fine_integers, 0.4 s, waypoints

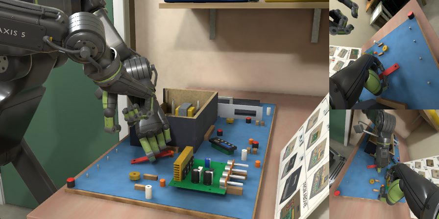R 423 -241 137, 0 0 -100, 26 97 0, 13, tips 17 27 106, 17 67 107, 7 43 74, -10 40 66, -21 39 60. L 429 -109 22, 20 14 -97, -43 90 4, 6, tips 18 -32 106, 18 -61 108, 7 -45 63, -10 -43 56, -22 -41 51. Base. Camera 736 -858 390, -33 90 -29, 94 35 -1
42282,-24137,13746,-4119,-31134,0,1331,1740,2687,10645,1749,6728,10738,658,4307,7428,-953,4021,6596,-2101,3946,5964,42886,-10879,2211,-6396,28412,1324,553,1823,-3219,10636,1818,-6063,10759,653,-4480,6319,-971,-4258,5616,-2167,-4130,5119,0,0,0

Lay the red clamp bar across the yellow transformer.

42282,-24145,13734,-4118,-31136,0,1324,1741,2701,10641,1747,6734,10734,660,4311,7358,-955,4025,6596,-2131,3986,5895,42960,-10845,3197,-6396,28419,1327,181,1735,-3399,10452,1896,-5712,10559,653,-4380,6619,-968,-4166,5899,-2167,-4030,5319,-6,-11,-6
